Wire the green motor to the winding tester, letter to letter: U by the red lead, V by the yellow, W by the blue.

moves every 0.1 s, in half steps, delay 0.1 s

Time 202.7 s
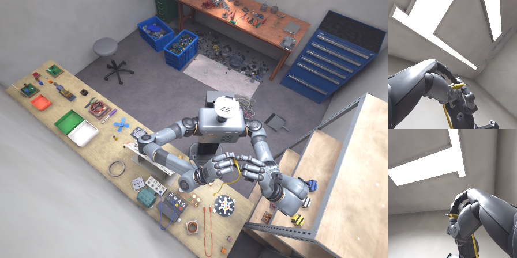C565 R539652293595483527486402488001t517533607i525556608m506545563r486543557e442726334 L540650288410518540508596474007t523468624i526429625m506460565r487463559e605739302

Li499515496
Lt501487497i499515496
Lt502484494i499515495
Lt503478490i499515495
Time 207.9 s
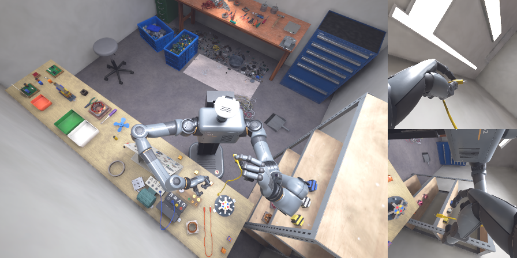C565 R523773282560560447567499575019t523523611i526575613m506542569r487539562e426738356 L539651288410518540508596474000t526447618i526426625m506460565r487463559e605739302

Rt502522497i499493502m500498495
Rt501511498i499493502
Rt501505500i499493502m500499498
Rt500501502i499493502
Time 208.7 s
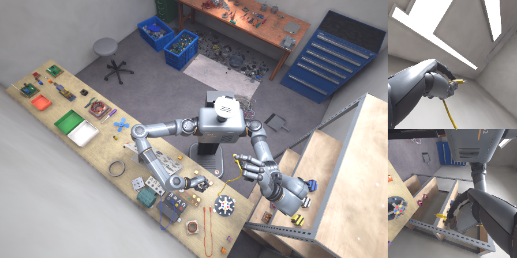C565 R523773282560560447567499575000t525543614i525559618m506540564r487538560e426738356 L539651288410518540508596474000t526447618i526426625m506460565r487463559e605739302

Rt500497505
R502502499t499497504i500502503
R509506500499500498500t499497503i500503503
R515514500498498496500t499497503i500503503
R522522499498498496500t499496503i500504502
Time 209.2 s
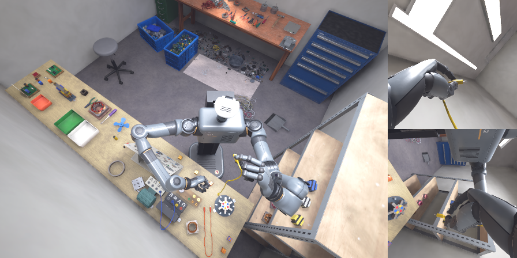C565 R524774282561559447566499575000t524539620i525562622m506540564r487538560e426739354 L539650288410518540508596474000t526447618i526426625m506460565r487463559e605739302

R528526499498498495500t499495503i500505502
R533530501495498494500t499495503i500504502
R537532499495496494500t500497502
R540528495495496494500
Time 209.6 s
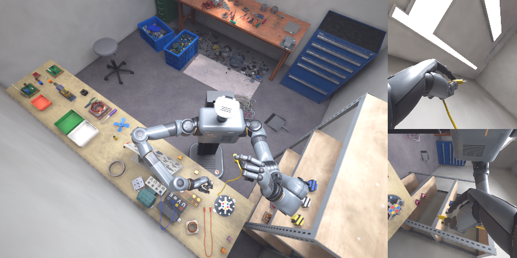C565 R530780282564555447565498576005t523533624i525568624m506540564r487538560e427743349 L539651288410518540508596474000t526447617i526426625m506460565r487463559e605739302

R538524492497498493500
R536514486
R530504480e514502467
R522496481
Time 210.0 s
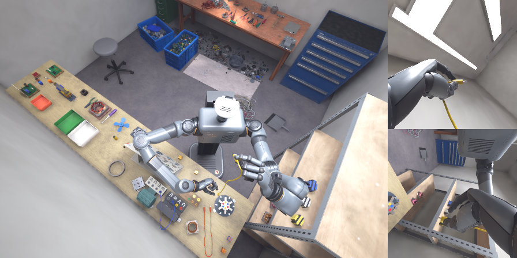C565 R539784279567552447563497577005t523532624i525568625m506540564r487538560e430745342 L539651288410518540508596474000t526447617i526426625m506460565r487463559e605739302

R517496488
hold
hold
R498498501
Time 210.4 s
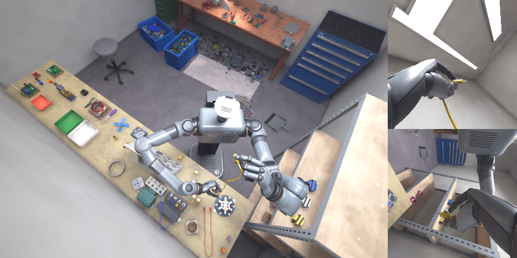C565 R542784277567552447564497577005t523532624i525568625m506540564r487538560e431745340 L539651288410518540508596474000t526447617i526426625m506460565r487463559e605739302

hold
Rt501511498i500493500
R502500499t501515496i498485495
Ri499485495
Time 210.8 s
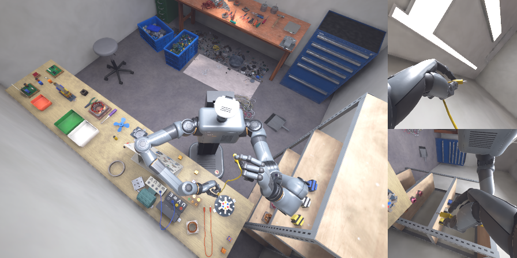C565 R541784277567552447564497577000t524537624i525565625m506540564r487538560e431745340 L539651288410518540508596474000t526447617i526426625m506460565r487463559e605739302

Rt501514495i499485494
Rt502520492i499485494
hold
hold
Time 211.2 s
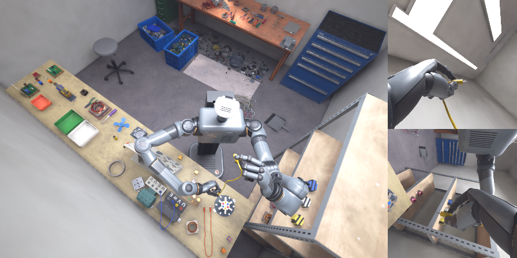C565 R541784277567552447564497577000t524539623i525562624m506540564r487538560e431745339 L539651288410518540508596474000t526447617i526426625m506460565r487463559e605739302

hold
Rt502518493i499484494
hold
hold
R481496506500502500500 L496518495495496498500
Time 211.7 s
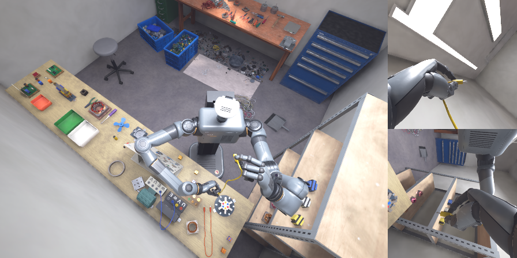C565 R541784277567552447564497577000t524539623i525563624m506540564r487538560e431745339 L539651288410518540508596474000t526447617i526426625m506460565r487463559e605739302

R459494512500506500500 L490540487489492496500
R438490519500510500500 L482560480483490492500
R425488523503512501500 L475574478477488488500e512524497
R413486526503512501500 L473586475473486488500e516530497
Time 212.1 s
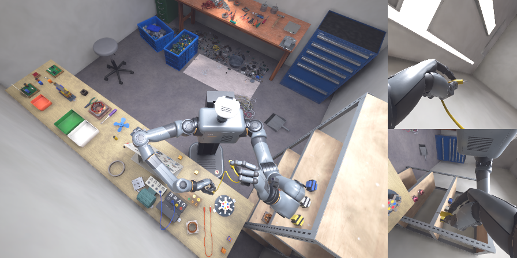C565 R529782280563553443569497573000t524539623i525563624m506540564r487538560e426742353 L536663284409527530516592464000t526447617i526426625m506460565r487463559e606744301

R407486528503514501500 L474594470473484488500
R407486526501514502500 L474596470472484486500
R407486526503514501500 L474594470470484487500
R403484528503514501500 L471596469470484487500
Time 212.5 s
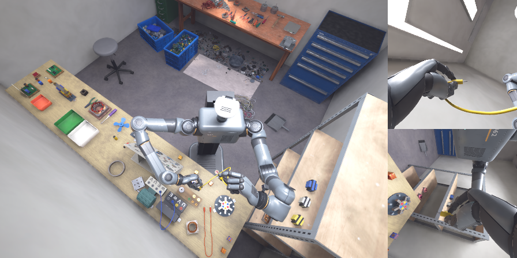C565 R508779286556554437576496565000t524539623i525563624m506540564r487538560e424736375 L530684276409540512529580448000t526447617i526426625m506460565r487463559e609753301

R403484528503514503500 L469596470472484486500e513538501
R404486525503514503500 L467594471475484487500e516534502
R403488524503514501500 L467594471475484487500
R402488522503516501500e520492559 L462596469475486489500
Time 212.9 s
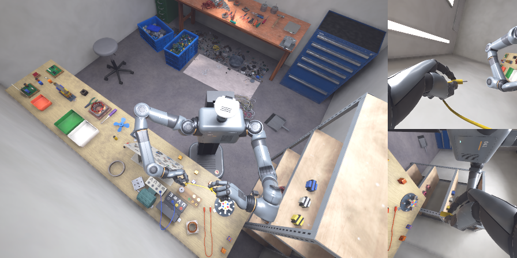C565 R486776292548555432583496556000t524539623i525563624m506540564r487538560e428731392 L522706269413549491543565438000t526447617i526426625m506460565r487463559e611761301

R403490517503516501500 L456592471478488490500
R402494515503516501500 L450592472480488489500
R401496514503516503500 L446588472481488491500
R401496509503516503500 L444586473483490492500
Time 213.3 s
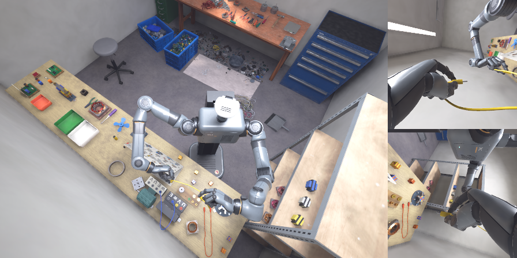C565 R464774295539557428589496545000t524540623i525563624m506540564r487538560e432730401 L512727261419553475554551433000t526447617i526426625m506460565r487463559e610769302

R399498505503518501500 L442584473486490493500
R402502502503518501500 L439580472487492495500e482520504
R403504499503518503500 L436580474487492495500
R402506496503518503500 L433580473489492494500
